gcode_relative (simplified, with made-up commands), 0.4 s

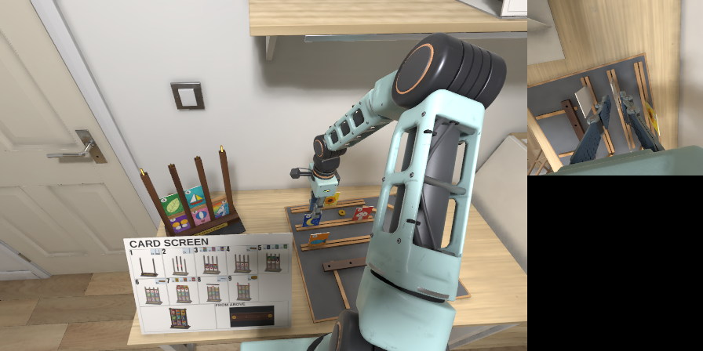R 511 -71 121, 0 0 -100, 100 9 0, 22. Base. Camera 1 131 829, 69 -4 -72, -5 -100 0

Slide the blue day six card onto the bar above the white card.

G91 G1 X0.1 Y-0.4 Z-13.3
